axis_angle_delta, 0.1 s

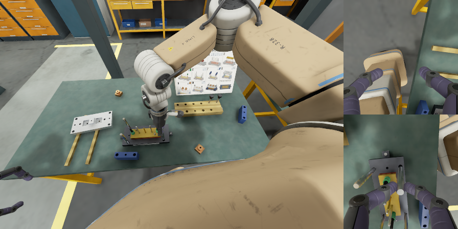R 317 -87 156, 0 0 -100, -88 47 0, 8, tips 0 -13 146, 0 12 146. L 289 418 171, 0 0 -100, 98 -18 0, 58, tips 0 38 145, 0 -37 146. Base. Head -24 56. Camera 81 -27 631, 51 -23 -83, -41 -91 0

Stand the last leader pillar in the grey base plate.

right position: -0.1 0.0 -0.7; rotation: 1.00 -0.03 0.08 0.1; gripper: 0.0; thumb: 0.0 0.7 -0.3; index: 0.0 -1.2 -0.5
left position: 0.0 0.0 0.0; thumb: 0.0 0.0 0.0; index: 0.0 0.0 0.0
base: 0.0 0.0 0.0
